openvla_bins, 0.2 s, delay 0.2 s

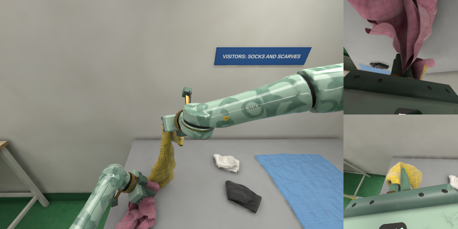R -1 29 524, -30 8 95, 94 -14 31, 2. L -85 336 605, 57 58 58, -36 -46 81, 3. Base. Head 0 30. Camera 815, 0 -87 -50

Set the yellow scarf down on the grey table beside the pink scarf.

127 132 139 126 128 128 12 128 132 136 126 128 131 0 128 128 128 128 128
